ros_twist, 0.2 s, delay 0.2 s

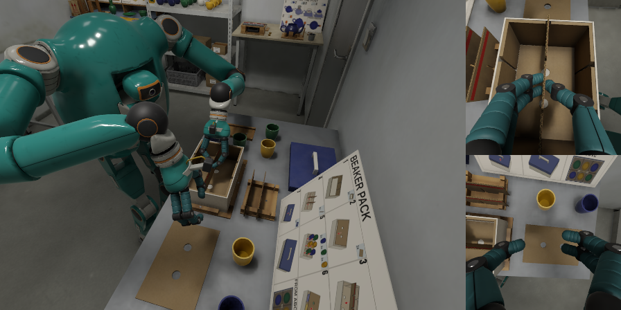R 560 -217 184, 37 9 -93, 47 -88 10, 53, tips 0 -36 133, 12 35 134, -12 35 134. L 434 -1 87, 24 -52 -82, -93 -36 -4, 0, tips 0 9 145, 12 -6 146, -12 -6 146. Base. Camera 792 -452 645, -39 63 -67, 83 55 3

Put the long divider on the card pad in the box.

right_twist: {linear: {x: 0.000, y: 0.000, z: 0.000}, angular: {x: 0.00, y: 0.00, z: 0.00}}
right_gripper: {position: 0.053}
right_thumb: {thumb_x: 0.000, thumb_y: 0.000, thumb_z: 0.000}
right_index: {index_x: 0.000, index_y: 0.000, index_z: 0.000}
right_middle: {middle_x: 0.000, middle_y: 0.000, middle_z: 0.000}
left_twist: {linear: {x: 0.001, y: -0.001, z: -0.039}, angular: {x: 0.00, y: 0.00, z: 0.00}}
left_gripper: {position: 0.000}
left_thumb: {thumb_x: 0.000, thumb_y: 0.000, thumb_z: 0.000}
left_index: {index_x: 0.000, index_y: 0.000, index_z: 0.000}
left_middle: {middle_x: 0.000, middle_y: 0.000, middle_z: 0.000}
cmd_vel: {linear: {x: 0.000, y: 0.000}, angular: {z: 0.00}}
